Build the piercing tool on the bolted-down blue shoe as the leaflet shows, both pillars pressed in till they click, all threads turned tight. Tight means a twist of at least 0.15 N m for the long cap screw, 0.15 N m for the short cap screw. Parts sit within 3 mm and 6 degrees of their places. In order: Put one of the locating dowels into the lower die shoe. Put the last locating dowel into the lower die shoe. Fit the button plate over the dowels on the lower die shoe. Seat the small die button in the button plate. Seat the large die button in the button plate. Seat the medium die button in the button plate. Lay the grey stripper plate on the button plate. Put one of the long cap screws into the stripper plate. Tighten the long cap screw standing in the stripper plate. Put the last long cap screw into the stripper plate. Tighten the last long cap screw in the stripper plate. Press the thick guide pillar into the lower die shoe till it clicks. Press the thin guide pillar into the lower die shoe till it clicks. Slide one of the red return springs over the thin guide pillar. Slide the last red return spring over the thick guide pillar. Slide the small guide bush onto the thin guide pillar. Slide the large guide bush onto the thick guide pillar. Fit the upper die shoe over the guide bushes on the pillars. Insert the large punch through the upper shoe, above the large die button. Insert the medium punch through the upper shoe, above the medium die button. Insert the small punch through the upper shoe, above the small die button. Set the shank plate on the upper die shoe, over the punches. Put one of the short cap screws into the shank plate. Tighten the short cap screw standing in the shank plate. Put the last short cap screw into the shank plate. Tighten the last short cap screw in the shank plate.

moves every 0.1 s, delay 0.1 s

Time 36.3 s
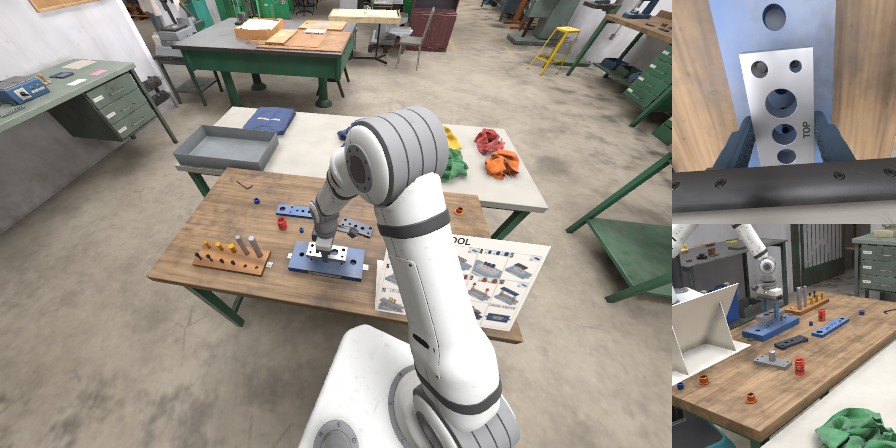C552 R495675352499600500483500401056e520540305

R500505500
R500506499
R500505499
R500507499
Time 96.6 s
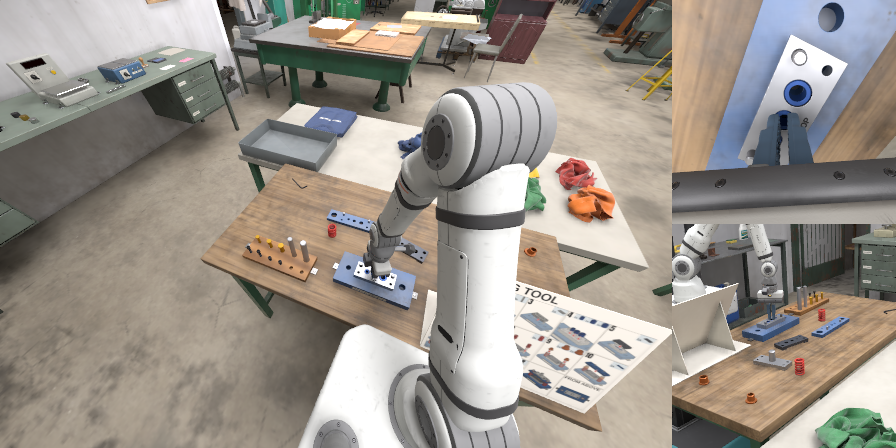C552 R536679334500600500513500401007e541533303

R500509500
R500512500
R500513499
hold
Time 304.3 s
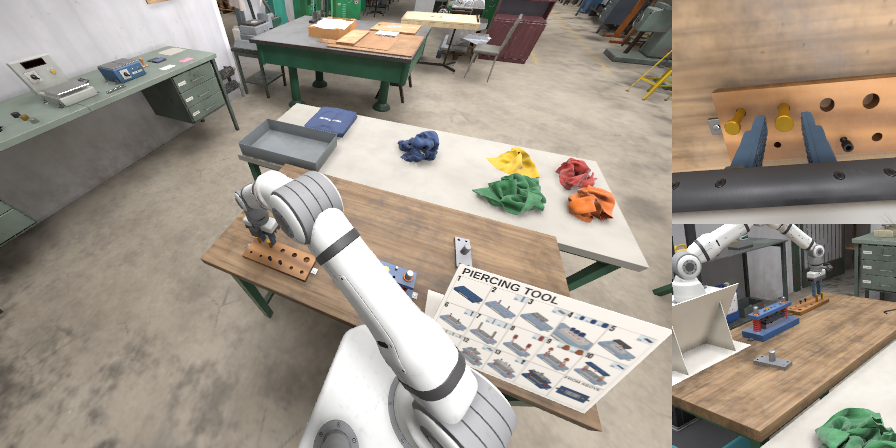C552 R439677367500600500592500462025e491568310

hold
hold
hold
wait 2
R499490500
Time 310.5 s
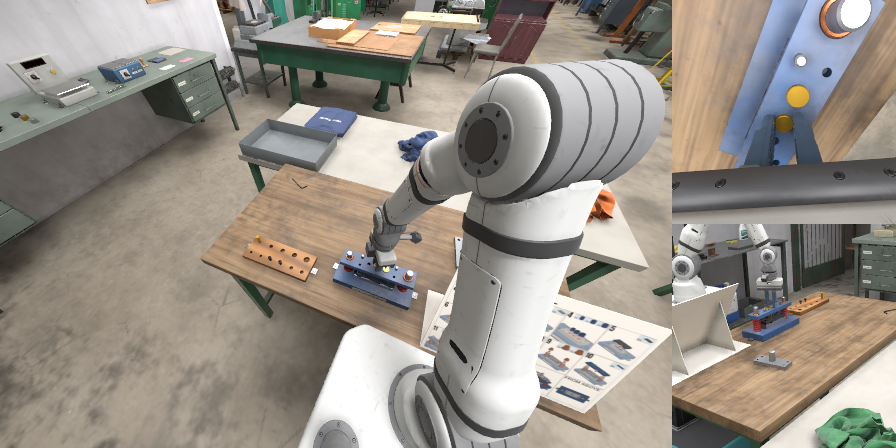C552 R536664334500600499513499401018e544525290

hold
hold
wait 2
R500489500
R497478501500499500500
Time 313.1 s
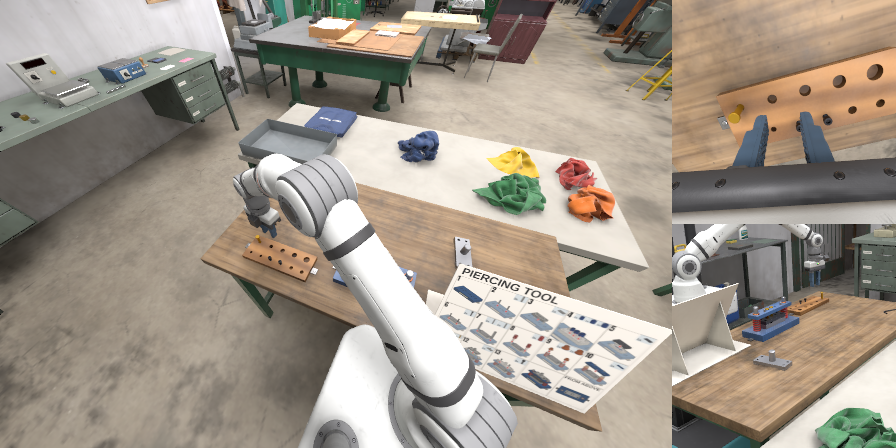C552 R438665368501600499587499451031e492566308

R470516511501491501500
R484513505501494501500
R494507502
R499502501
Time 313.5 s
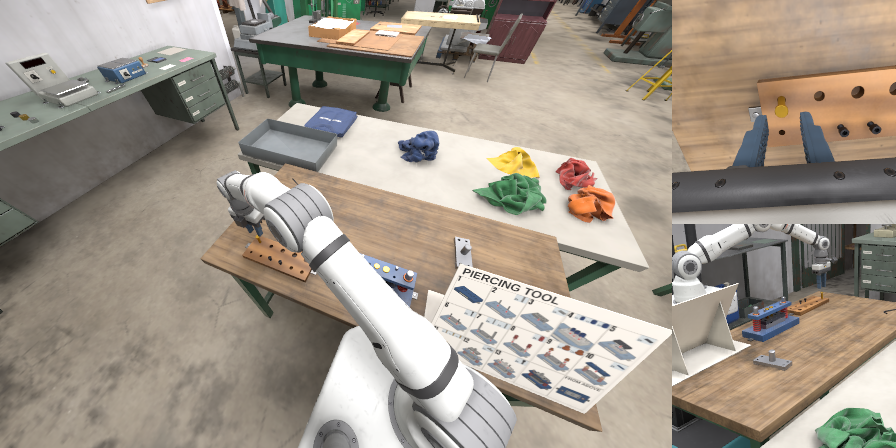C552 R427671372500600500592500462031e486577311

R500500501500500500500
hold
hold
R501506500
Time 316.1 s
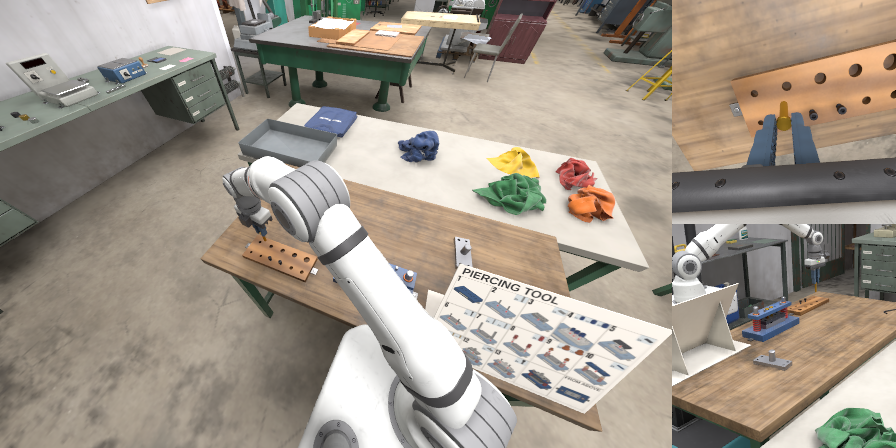C552 R441660363499600501583501444014e496555303

R542487471499517499500
R543488472499516499500
R545488474500516500500
R546488475500517500500
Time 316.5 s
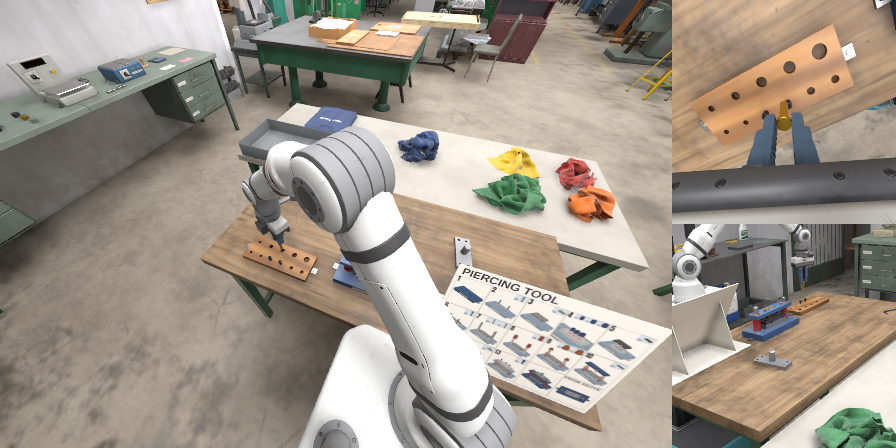C552 R460655351499600501566501425014e508539295

R547487478499517499500
R548488481499516499500
R548488484500516499500
R549488486500516500500
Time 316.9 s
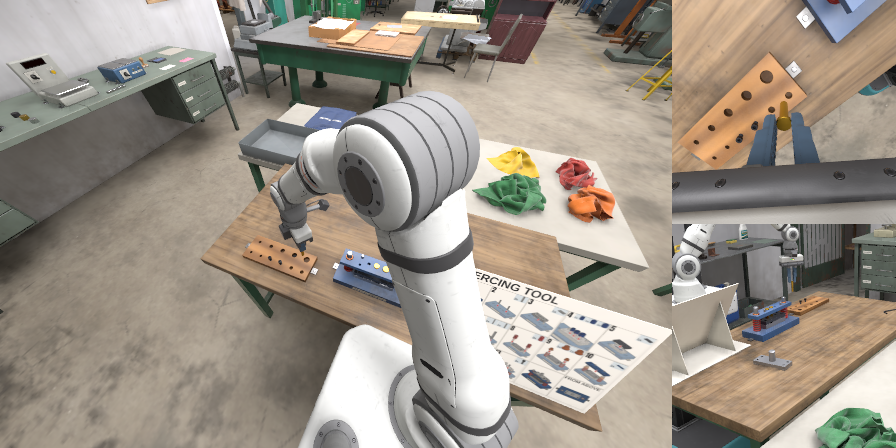C552 R480650342500600500546500411014e520528287

R550488489500517500500
R551488492500517499500
R551488494500516499500
R551489496500516499500
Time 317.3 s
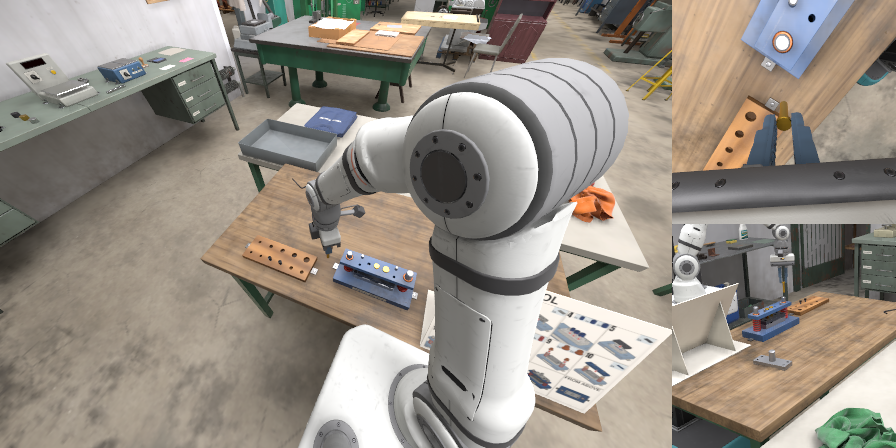C552 R502645338500600500523501403014e533521279

R552491497500517499500
R551495498499516500500
R547505498499515500500
R539515498500514499500
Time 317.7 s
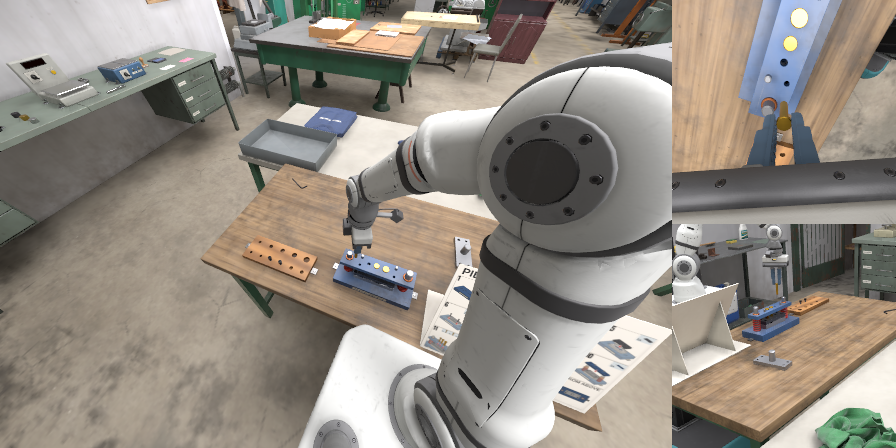C552 R523643337499600500499500400014e542519275

R524518499500511499500
R510516500500507499500
R502509500
R500503500
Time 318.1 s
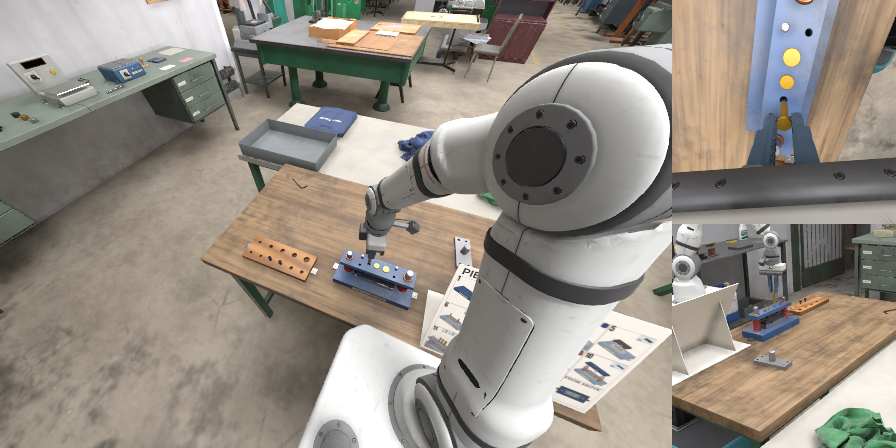C552 R530650336500600500487500401014e543520278

hold
hold
R500501500
R500503500
R500505500
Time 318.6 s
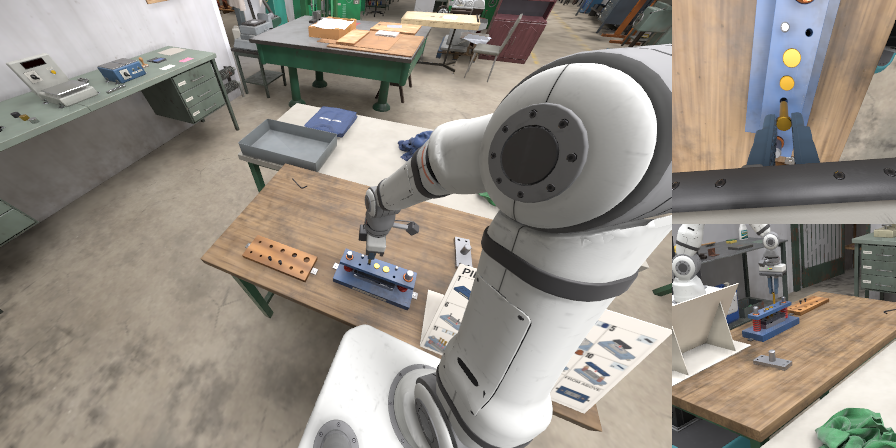C552 R530650337500600500487500401014e543520279

R500505500
R500505500
R500505500
R500506500
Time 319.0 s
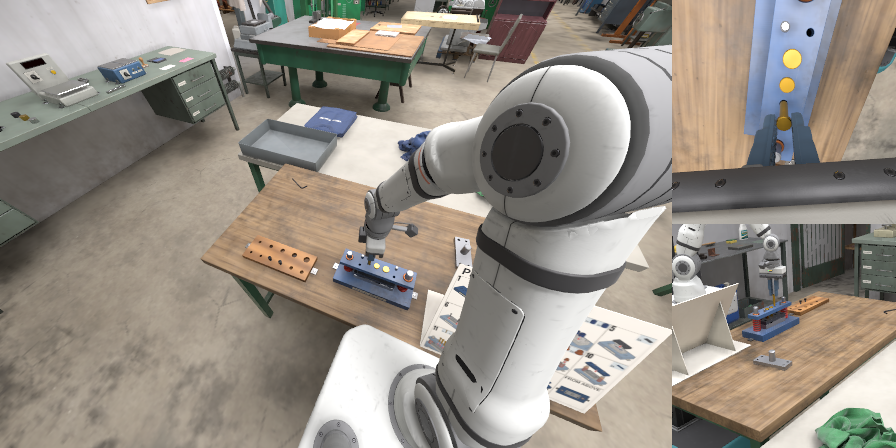C552 R530653337500600500487500401014e543521281

R500506500
R500506500
R500505500
R500505500
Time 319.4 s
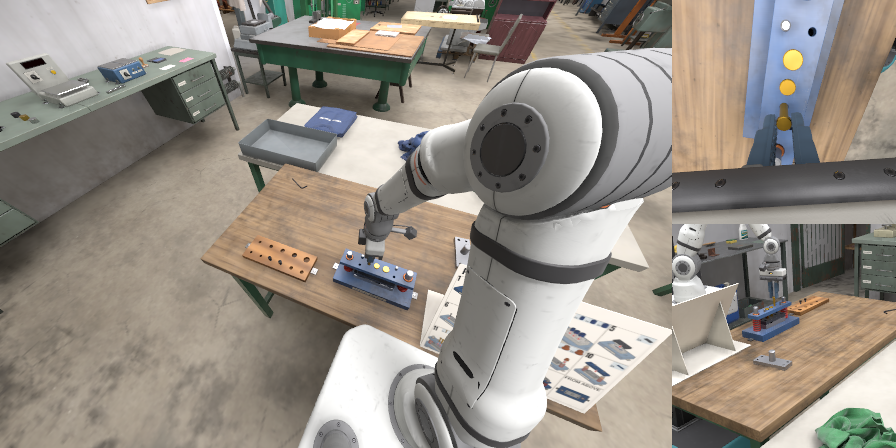C552 R530655337500600500487500401014e542522283

R500505500
R500506500
R500506500
R500505500
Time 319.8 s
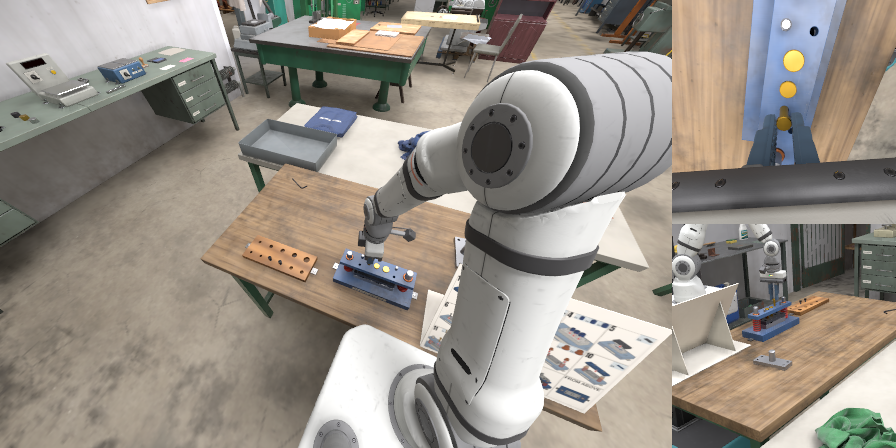C552 R530658337500600500487500401014e542523285

R500505500
R500506500
R500506500
R500505500
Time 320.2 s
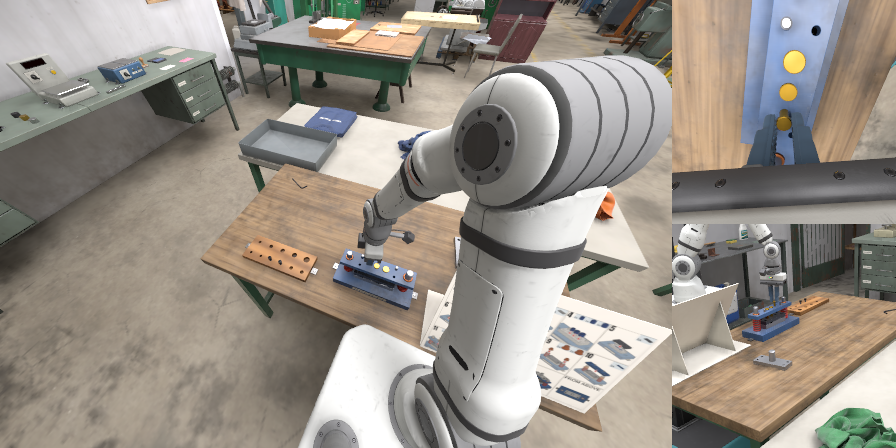C552 R530660337500600500487500401014e541524288

R500505500
R500505500
R500506500
R500506500
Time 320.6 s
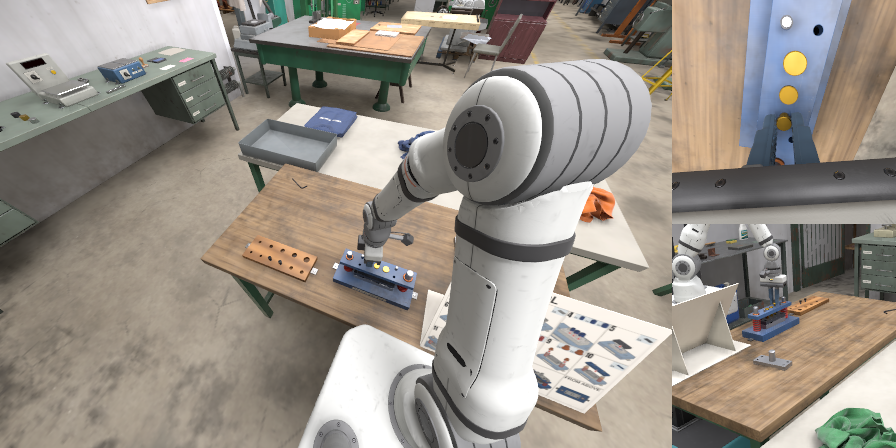C552 R530663337500600500487500401014e541525290

R500506500
hold
R500501500
hold
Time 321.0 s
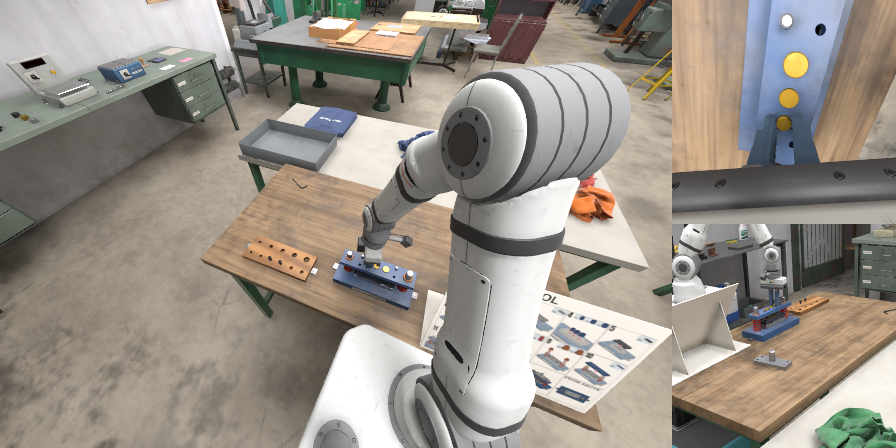C552 R530665337500600500487500401014e540526291

hold
R500500500500500500511
hold
hold
R500499500
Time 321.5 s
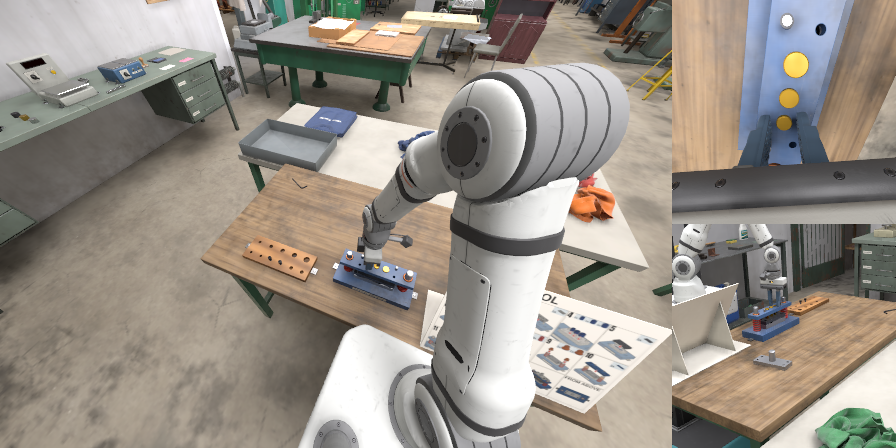C552 R530665337500600500487500401025e540526291

hold
hold
R501490500
R503480501500499500500
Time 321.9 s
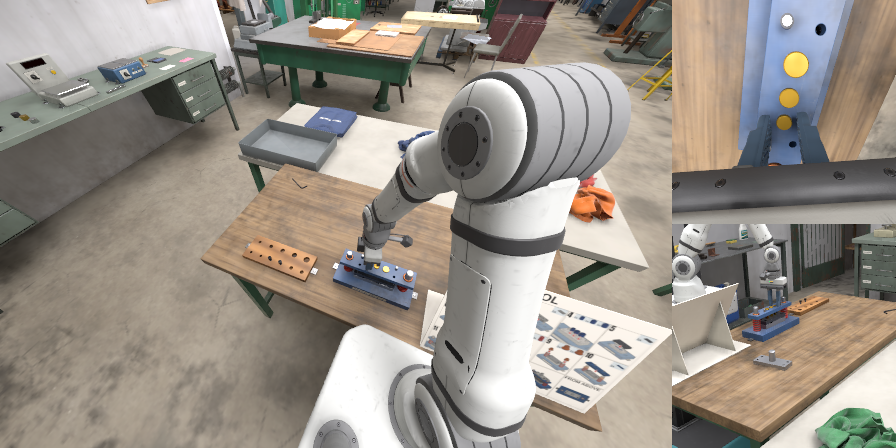C552 R530663337500600500487500401025e541525289

R514475507500493500500
R527478515500486500540
R536486521500483501540
R541494523500482501540
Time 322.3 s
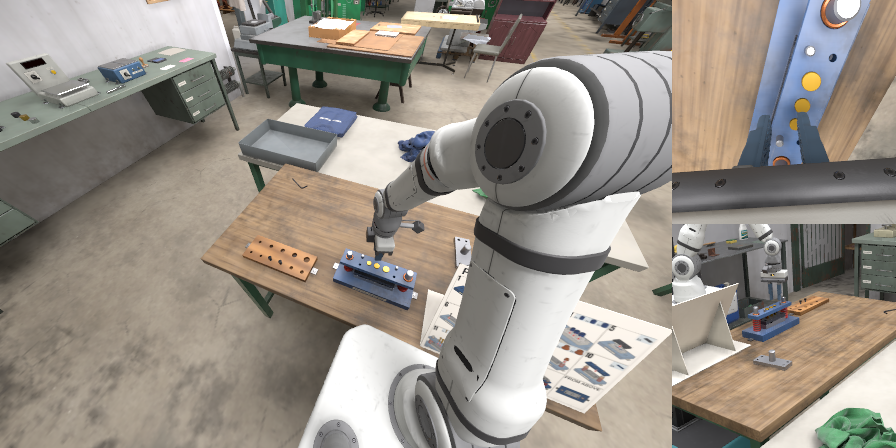C552 R540654342500600500504500400034e547522285

R542499523500481500540
R543501522500481499539
R544503520500481499500
R544504519501481500500
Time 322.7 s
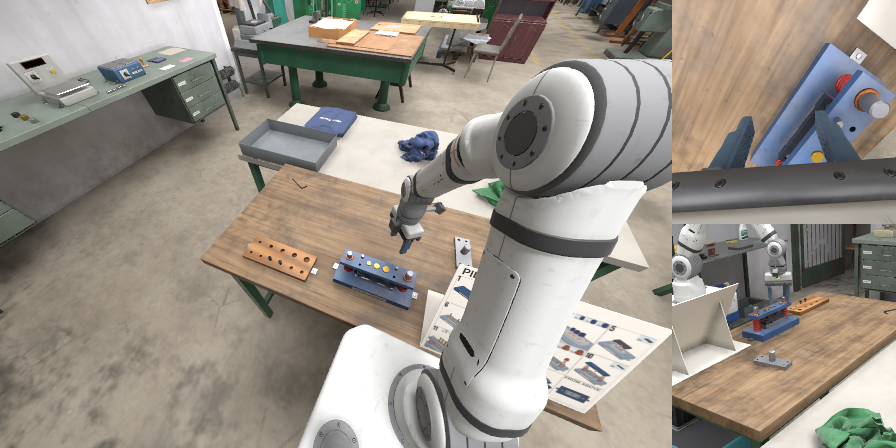C552 R559654352500600500532500405070e555525291

R545506516500481500500
R545508513500481500500
R546510511500481500500
R546511509501481500500
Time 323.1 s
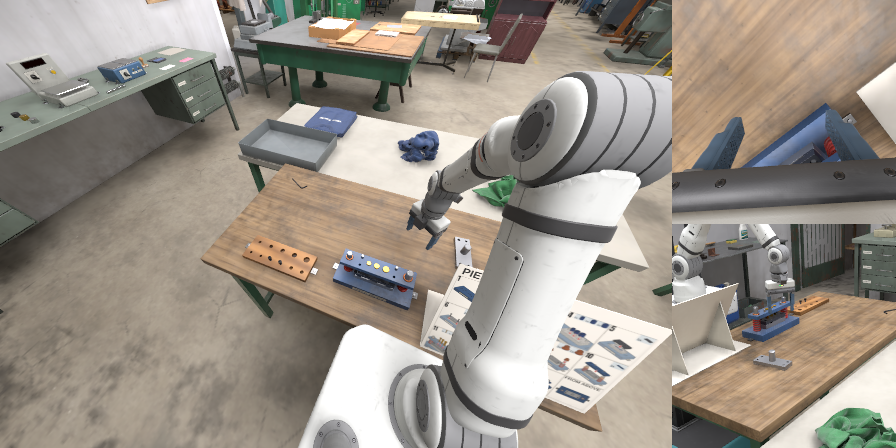C552 R578658358499600500557500418082e564530298

R546513507501481499500
R546514505500481499500
R545515503500481500500
R545516502500481500500
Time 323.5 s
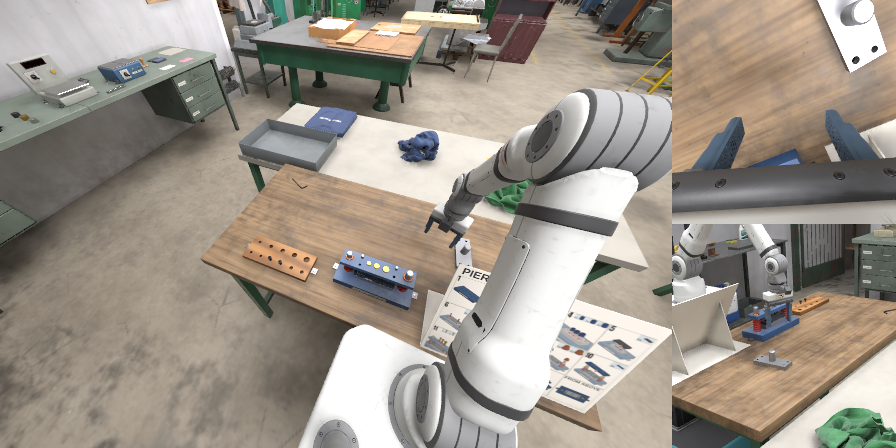C552 R598664360499600500578500437082e575536302

R545516502501481500500
R545516502501482500500
R543516501500482499500
R539515501500483499500
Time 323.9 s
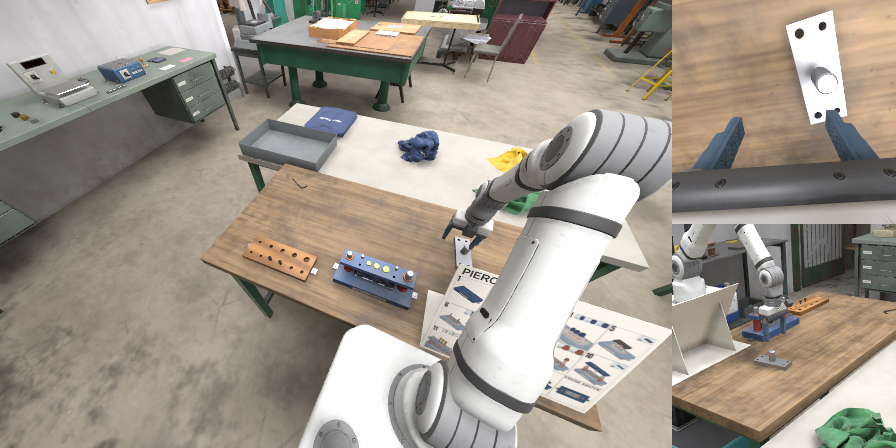C552 R617671361499600500592500460082e587544306

R529510501500488500500
R519506500500493500500
R509503500
hold
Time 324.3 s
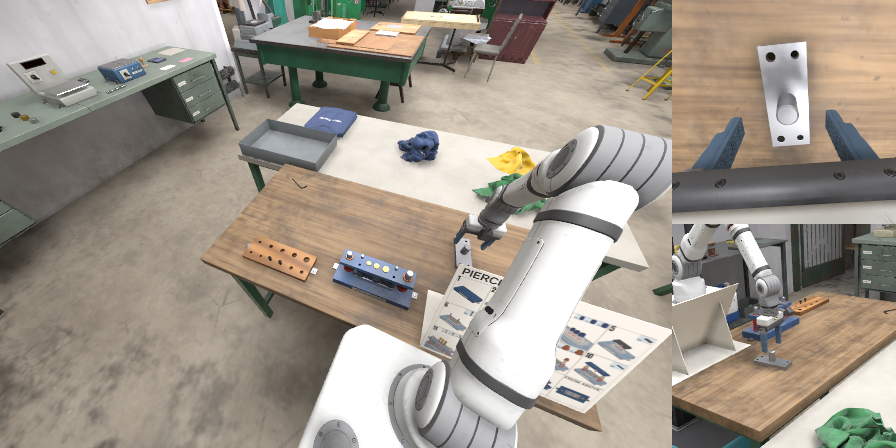C552 R627674361499600500596500472082e592548307

hold
hold
hold
R500507499
R500515499
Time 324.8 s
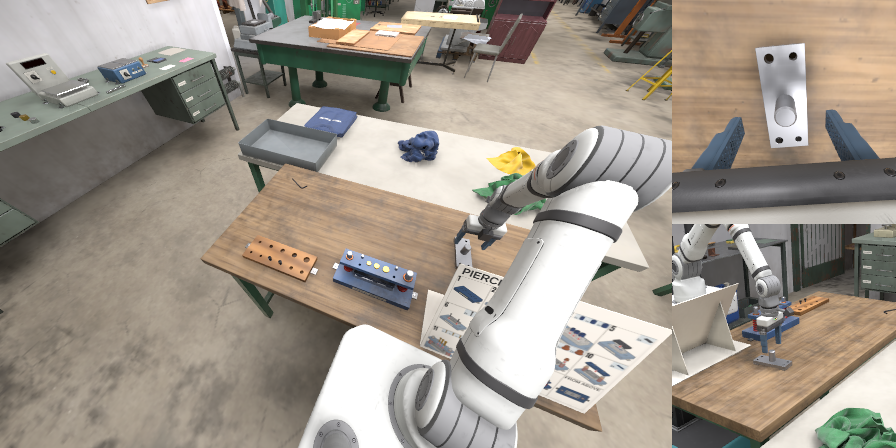C552 R627675361500600500596500472082e593548308

R501523500500499500500
R501526500
R500524499
R500519500
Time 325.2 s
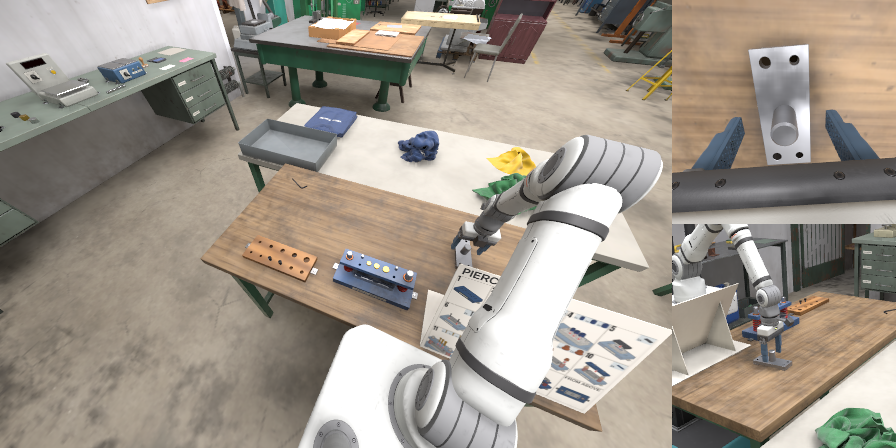C552 R627685361500600500596500473082e595555312

R500514500
R500511500
R500506500
hold
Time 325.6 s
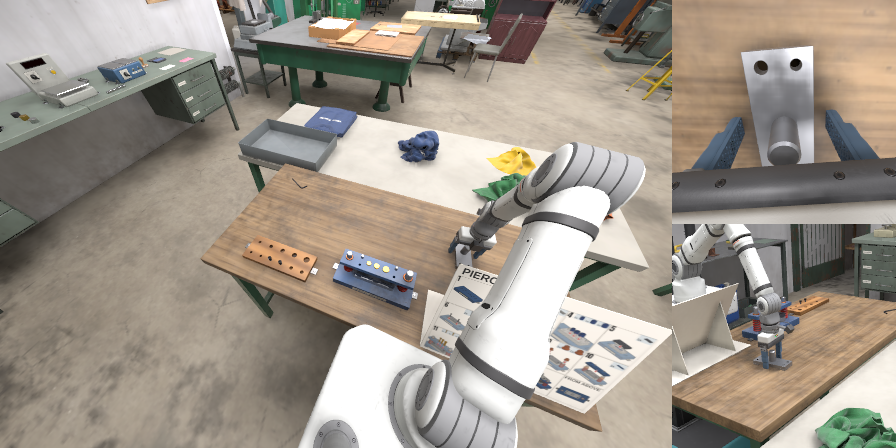C552 R627690361500600500596500473082e596558314

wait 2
R500500500500500500460
R500500500500500500460
R500499500500500500460
R500499500500500500460
R500500499500500500460
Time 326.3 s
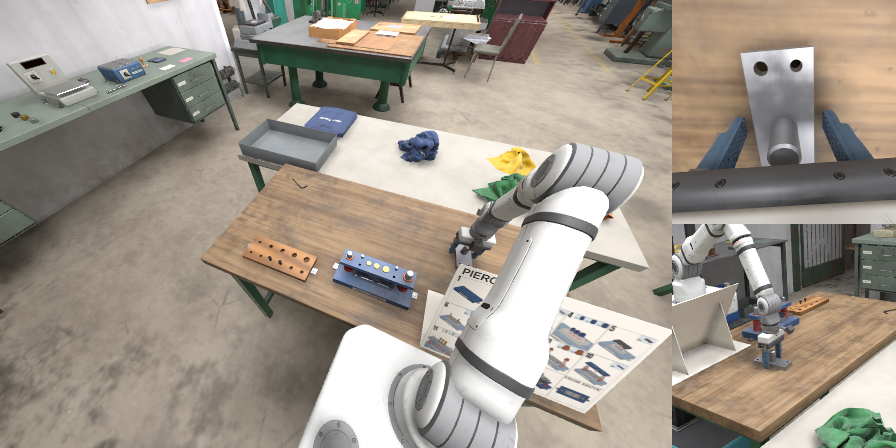C552 R627690361500600500596500473067e596558314

R500500499500500500460
R500500500500500500460
R500500500500500500490
R500500500500500500490
R500500500500500500490
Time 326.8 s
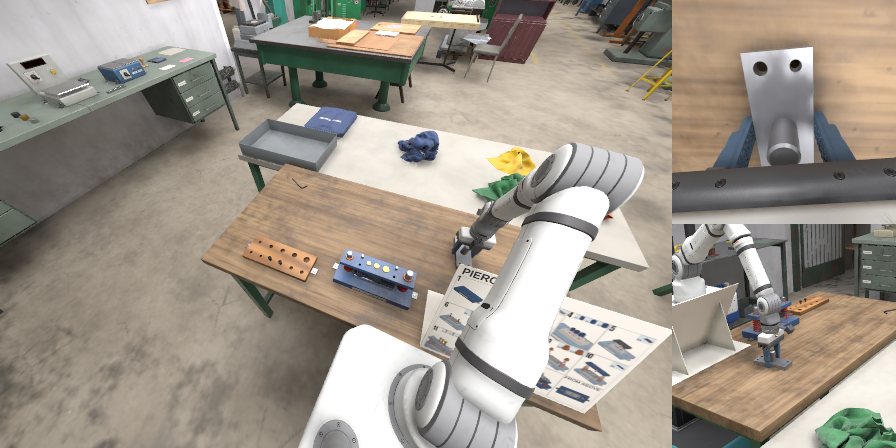C552 R627690361500600500596500473056e596558314

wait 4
R500490499
R498480499500502500500
R487468499500509500500
R473461497500517500500
R460465496500523499500
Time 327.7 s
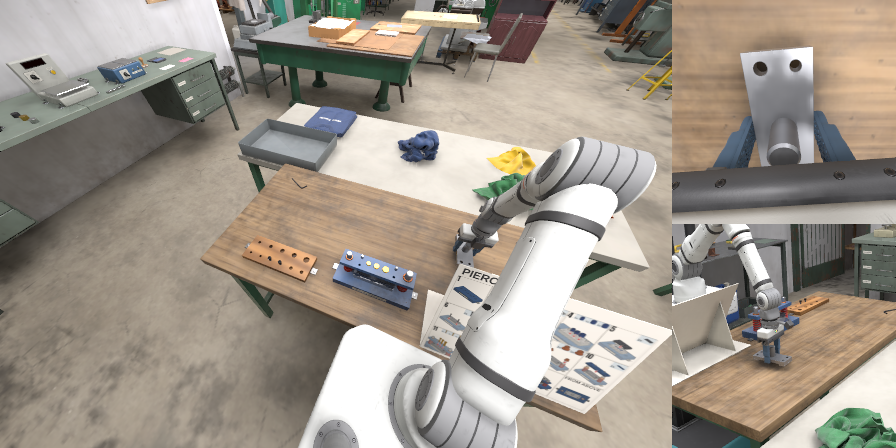C552 R623682360500600500593500464056e591549310

R452473494500526499500
R449480493500528500500
R448482494500528500500
R448483494500528500500
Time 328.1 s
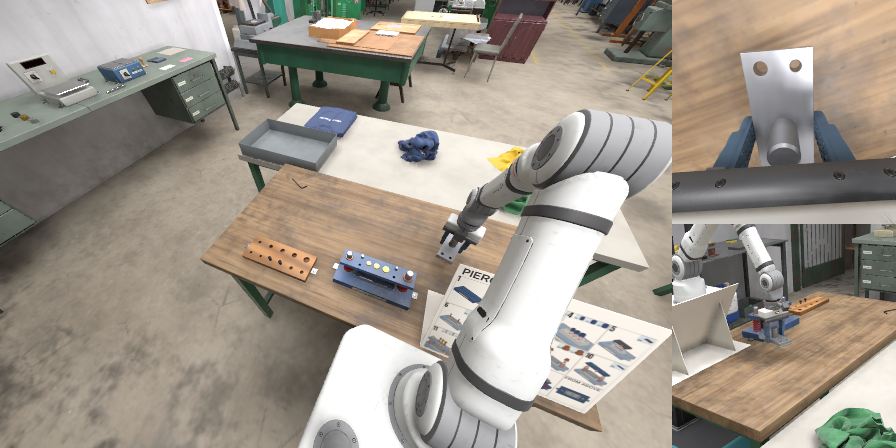C552 R603672358500600500572500431056e578539305

R447483494500528500500
R447483494500529500500
R448483494500529500500
R448483494500528500500
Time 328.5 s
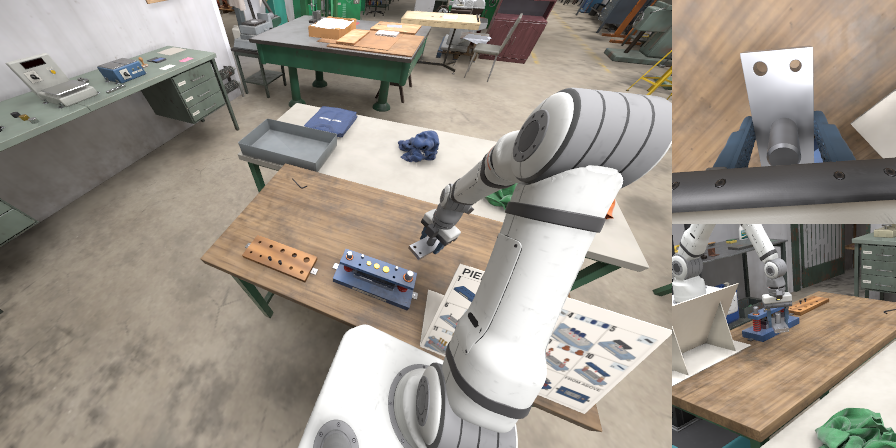C552 R580666355500600500537500407056e565532301

R447483494500528500500
R447483494500528500500
R448483494500528500500
R450484494500527500500
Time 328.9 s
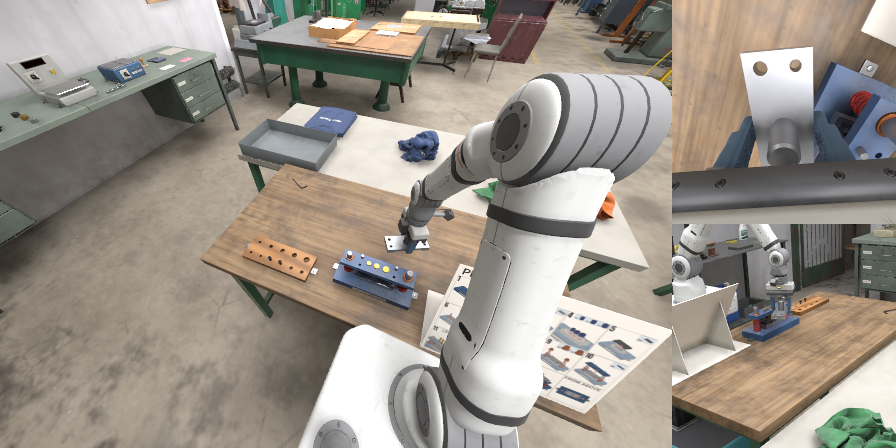C552 R558660353500600500496500400056e553528295

R454485495501524500500
R466488497501518500500
R478492498500512500500
R490495499
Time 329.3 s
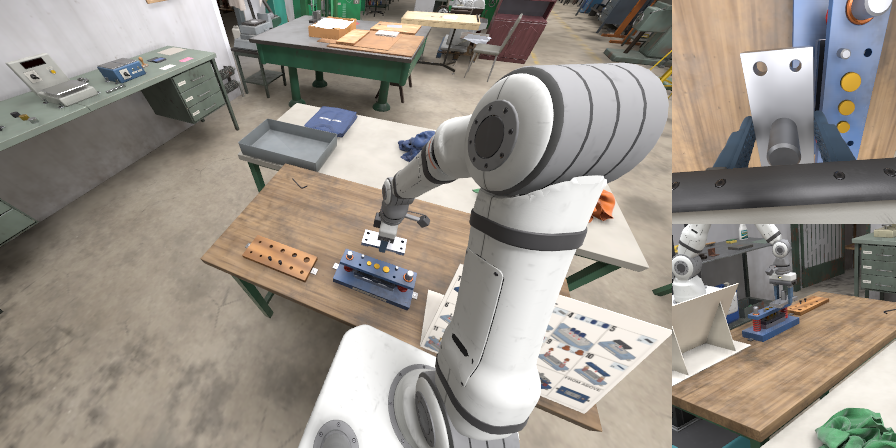C552 R541656351500600500465501406056e546526292

hold
hold
hold
R499497492
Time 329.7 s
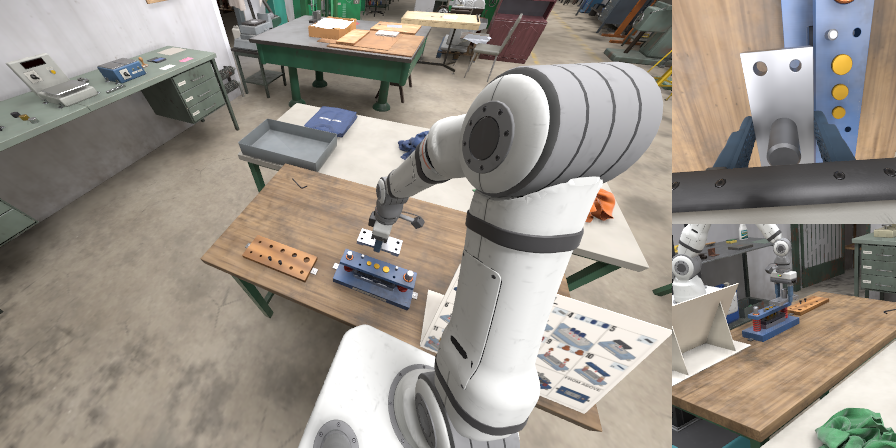C552 R539655351500600500462500407056e546526291

R498497483
R497498472
R497499466500500501500
R497500469
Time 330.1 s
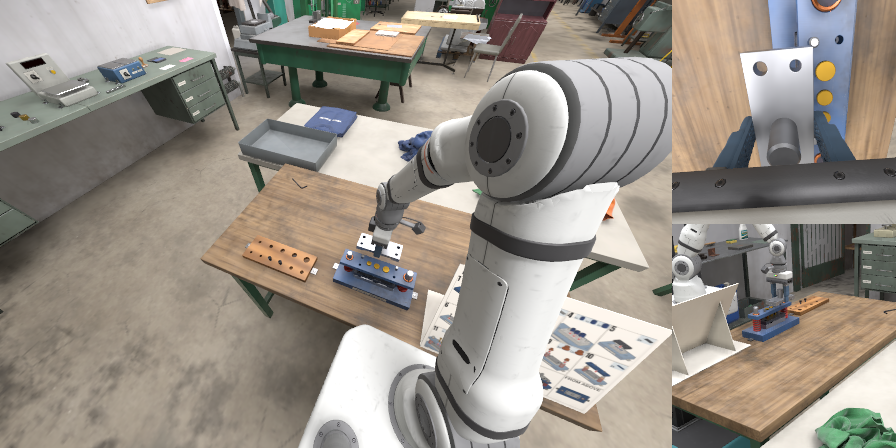C552 R538656343500600500463500407056e546523286

R498501477
R499504486
R499505493
R499502497
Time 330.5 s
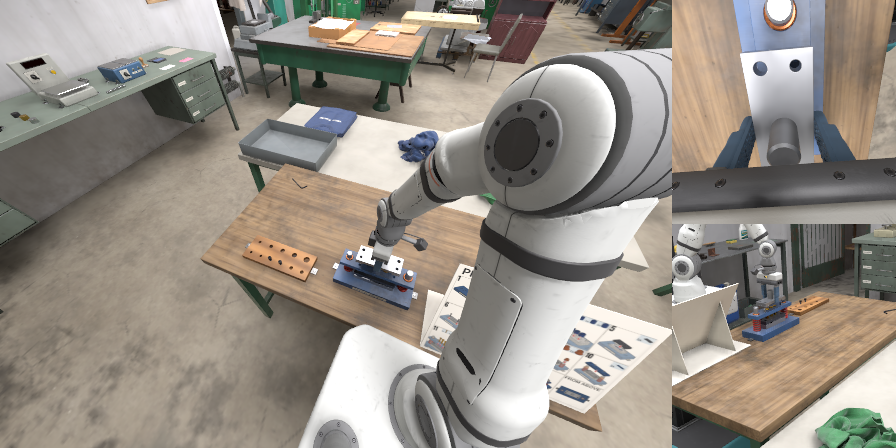C552 R537658334499600500463500407056e545522284

R500499499
R500497499
hold
hold
hold
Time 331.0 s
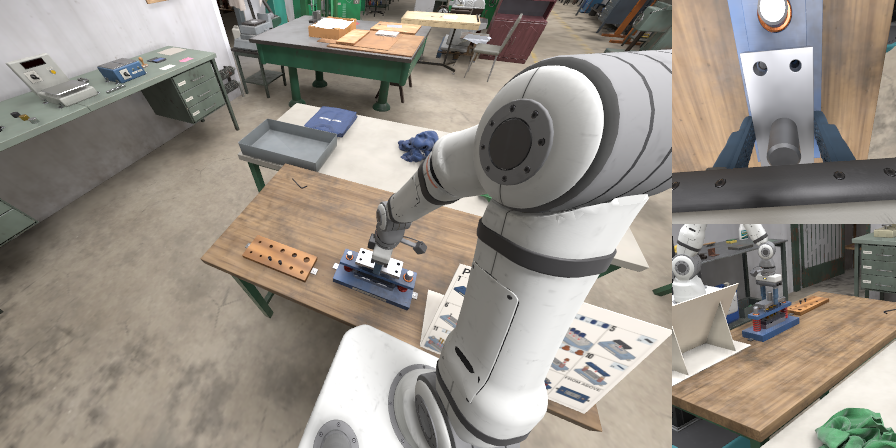C552 R537659333499600500463500407056e545522284

R500498500
R500501500
R500503499
R500503499
R500502499
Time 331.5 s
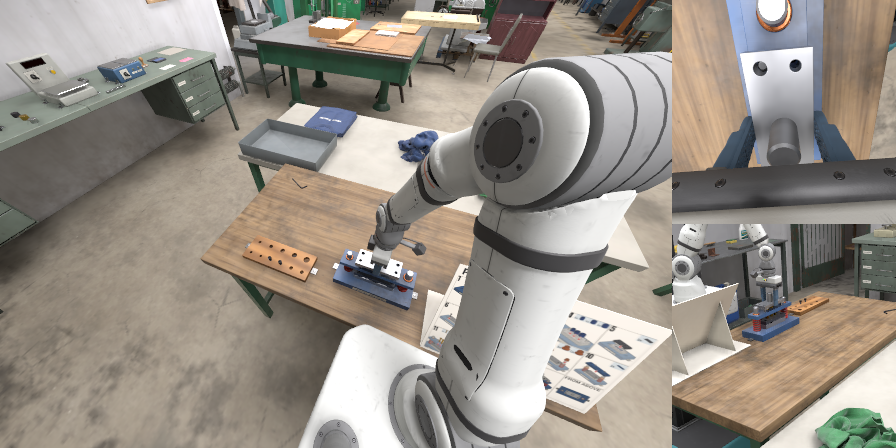C552 R537661333499600500462500407056e545523286

R500502500
R500503500
R500503499
R500502499
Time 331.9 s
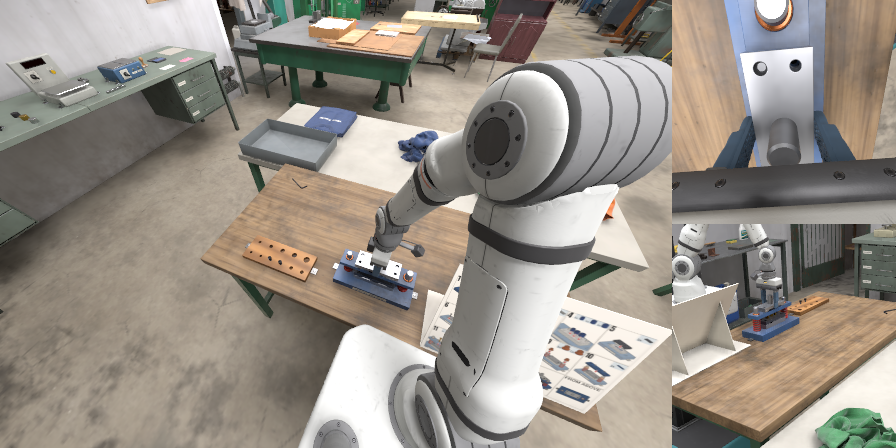C552 R537664333499600500463500407056e544524288

hold
hold
R500498499
R500500499500501500510
R500499500500500500509
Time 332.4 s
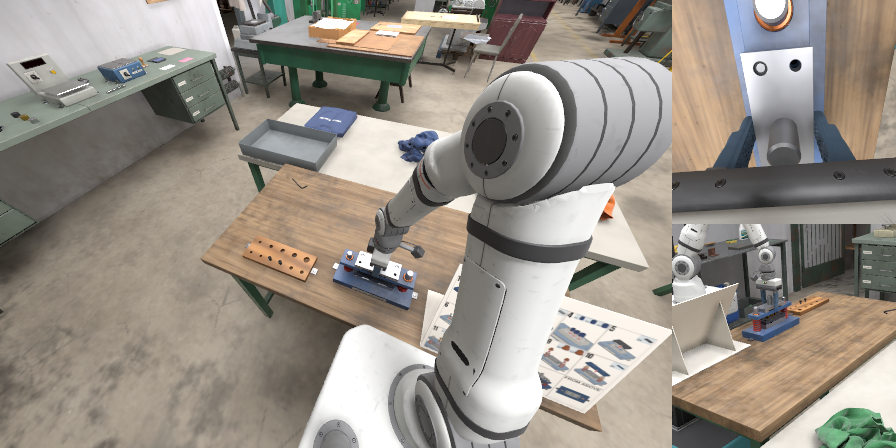C552 R537664334499600501462501407056e544524288

hold
hold
R500500499
hold
hold
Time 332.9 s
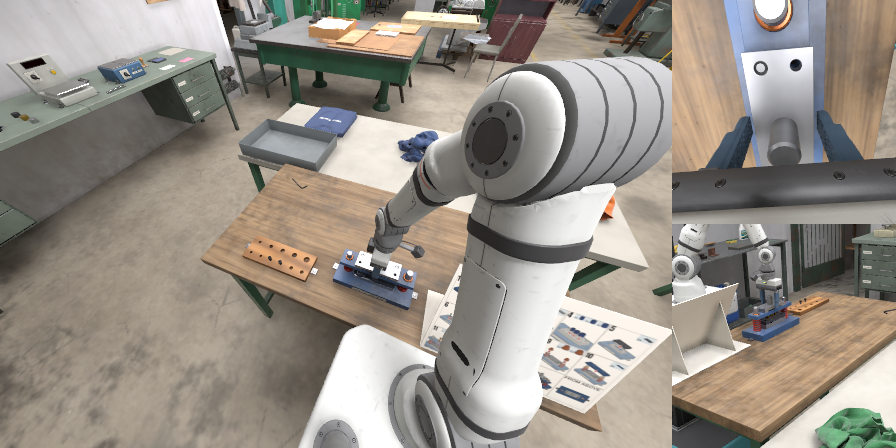C552 R537664334499600501462500407065e544524288

hold
R500490500
R500479500
R500465500
R497457501500499500500
